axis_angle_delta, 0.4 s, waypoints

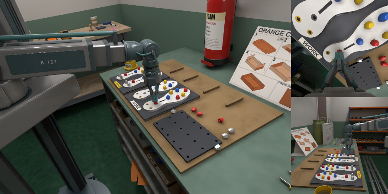R 394 396 66, 0 0 -100, 91 42 0, 0. Base. Camera 740 -208 525, -46 70 -54, 87 47 -12

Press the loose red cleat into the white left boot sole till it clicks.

position: 0.1 0.0 -0.3; rotation: -0.49 0.55 -0.68 0.4; gripper: 0.0
base: 0.0 0.0 0.0
